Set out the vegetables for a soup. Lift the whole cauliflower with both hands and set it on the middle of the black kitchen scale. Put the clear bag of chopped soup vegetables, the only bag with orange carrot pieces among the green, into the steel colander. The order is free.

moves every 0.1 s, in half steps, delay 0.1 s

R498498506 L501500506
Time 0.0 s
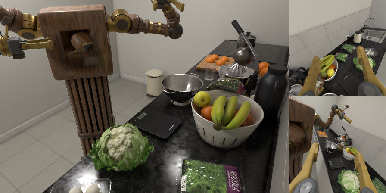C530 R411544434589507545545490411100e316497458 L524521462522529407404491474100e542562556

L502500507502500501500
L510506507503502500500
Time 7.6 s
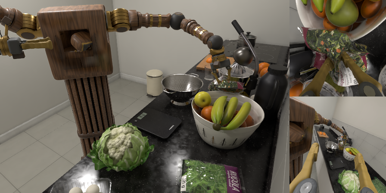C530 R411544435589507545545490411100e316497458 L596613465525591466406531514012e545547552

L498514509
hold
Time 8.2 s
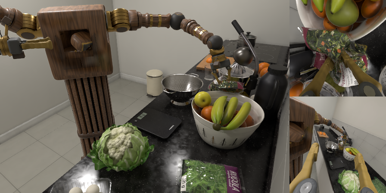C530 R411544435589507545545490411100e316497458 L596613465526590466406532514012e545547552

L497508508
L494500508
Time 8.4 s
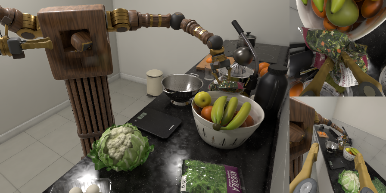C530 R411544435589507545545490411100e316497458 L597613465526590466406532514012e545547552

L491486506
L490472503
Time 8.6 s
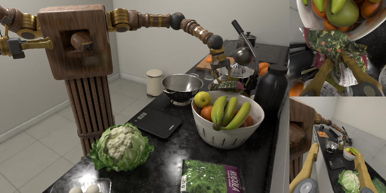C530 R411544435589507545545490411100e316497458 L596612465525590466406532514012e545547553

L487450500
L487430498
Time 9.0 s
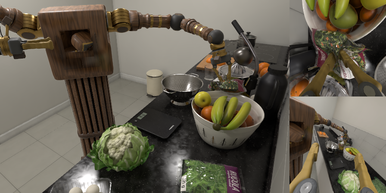C530 R411544434589507545545491411100e316497458 L595604464525591467406531514010e545548554

L486396499
L489406502
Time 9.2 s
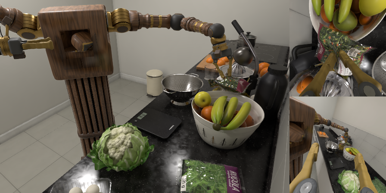C530 R411544434589507545545491411100e316497458 L594595463525591466406531514009e545548554

L490426503
L492446504
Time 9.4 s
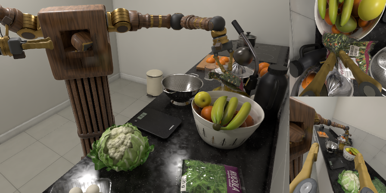C530 R411544434589507545545491411100e316497458 L594589463525591466406531514009e545547553

L495466504
hold
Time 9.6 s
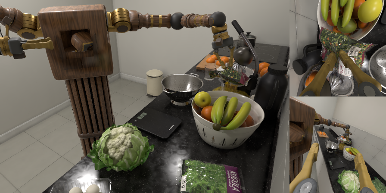C530 R411544434589507545545491411100e316497458 L594586463525591466406531514009e545547553

hold
hold
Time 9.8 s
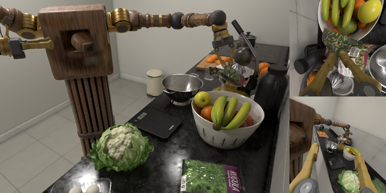C530 R411544434589507545545491411100e316497458 L594585463525591466406531514009e545546553

hold
L494494505
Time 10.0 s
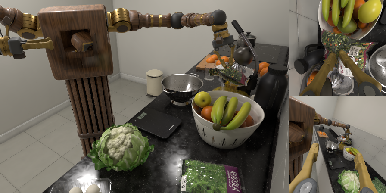C530 R411544434589507545545491411100e316497458 L594585463525591466406531514009e545546553

L492494507
L487496510
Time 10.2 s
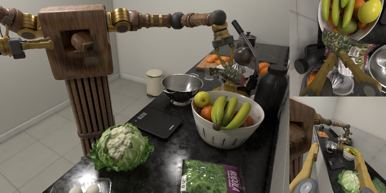C530 R411544434589507545545491411100e316497458 L594585463525591466406531514009e545546553

L480498517
L461502528
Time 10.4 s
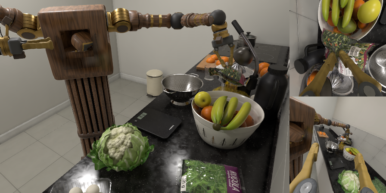C530 R411544434589507545545491411100e316497458 L593585463525591466406531514009e545547553

L444506541
L424510555
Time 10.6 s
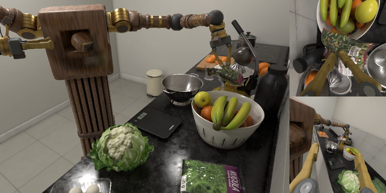C530 R411544434589507545545491411100e316497458 L589586466525591466406531514009e544551557

L407514567501500498500
L396518579504500498500
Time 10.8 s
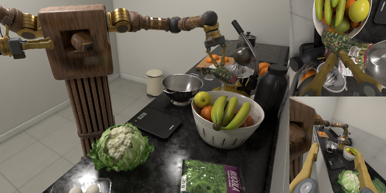C530 R411544434589507545545491411100e316497458 L581588472526591467406532514009e542556562

L390520590507500498500
L392524597511498498500
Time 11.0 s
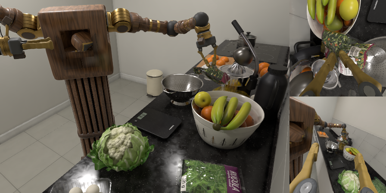C530 R411544434589507545545491411100e316497458 L574589477527591468406532514009e538563568

L396528602517498498500
L406534602521496496500
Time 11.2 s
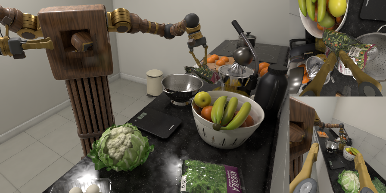C530 R411544434589507545545491411100e316497458 L566591485528592471407533515009e534567574

L417542600524496495500
L431554588521496496500e481510526
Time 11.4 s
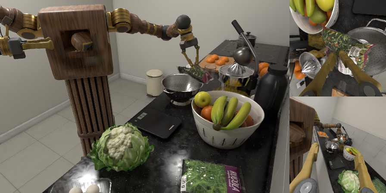C530 R411544434589507545545491411100e316497458 L559594492530593477407534516009e530570579

L445568574520498497500
L462586554
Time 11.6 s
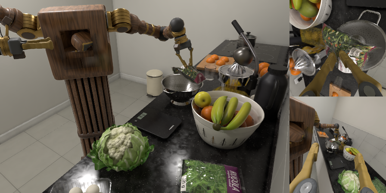C530 R411544434589507545545491411100e316497458 L554600499531593483407534516009e526572584

L475596536508500499500
L484602521
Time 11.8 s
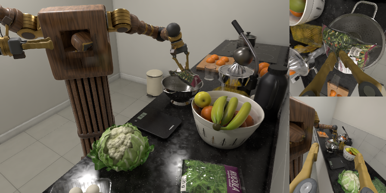C530 R411544434589507545545491411100e316497458 L552607502532594486408534517009e523573587

L490600513
L494594508e515506476
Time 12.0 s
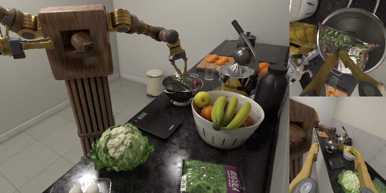C530 R411544434589507545545491411100e316497458 L551616503532594487408534518008e522573589

L497586508
L498570506499500502500
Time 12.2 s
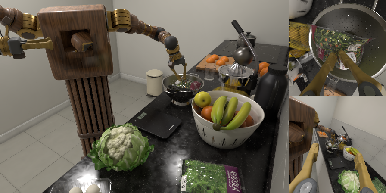C530 R411544434589507545545491411100e316497458 L551623503532594487408534518008e521574589

L496554505
L496538505
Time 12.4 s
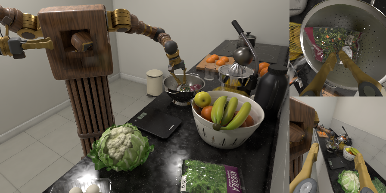C530 R411544434589507545545491411100e316497458 L551628503532594487408534518007e520574589

L498526503499500502523
L498512503
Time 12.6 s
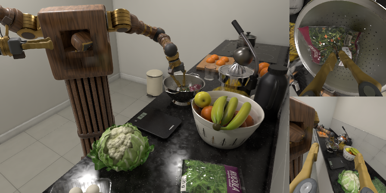C530 R411544434589507545545491411100e316497458 L551631503532594487408534517008e520575589

L499502502499500502540
L498496503499500502538
